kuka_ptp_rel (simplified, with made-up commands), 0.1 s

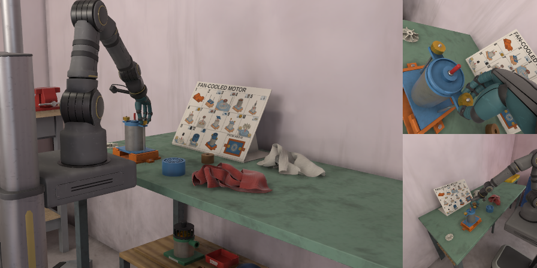R joints -40 8 -9 123 -18 14 25, 432 221 150, -1 -1 -100, 93 38 -1, 17, tips 11 25 104, 20 54 105, 5 54 105. Torso joints 592. Base. Camera -620 -1223 463, 67 72 -20, 73 -68 1

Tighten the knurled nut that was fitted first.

PTP_REL {A1 -2.50, A2 0.83, A3 -0.63, A4 -1.08, A5 -5.38, A6 4.64, A7 12.19}
GRIP(2.1)
SET_thumb({thumb_x 0.6, thumb_y 2.9, thumb_z -1.6})
SET_index({index_x -0.3, index_y -1.1, index_z -0.3})
SET_middle({middle_x 0.5, middle_y -1.1, middle_z -0.7})
